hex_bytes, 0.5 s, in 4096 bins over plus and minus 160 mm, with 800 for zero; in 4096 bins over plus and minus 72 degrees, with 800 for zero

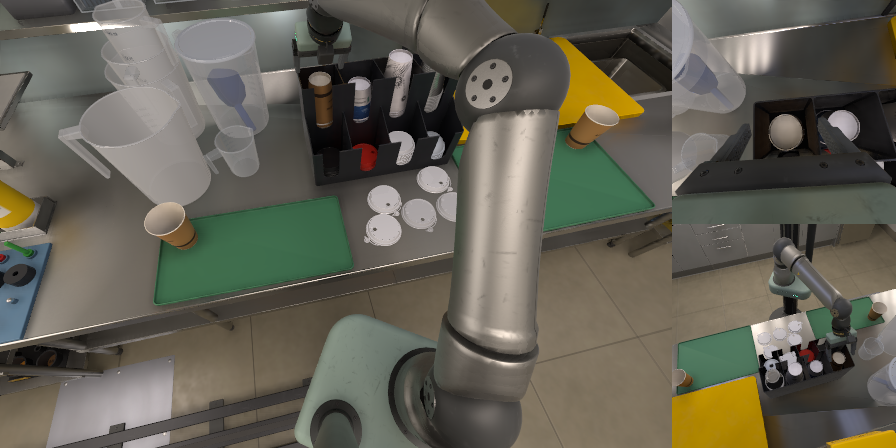R -41 406 679, -14 87 48, 98 4 21, 96. Base. Head 20 60. Camera 672, 0 87 50, 100 0 0

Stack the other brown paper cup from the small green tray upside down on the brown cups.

6BF72C58F7E07D88311F8800800800800800
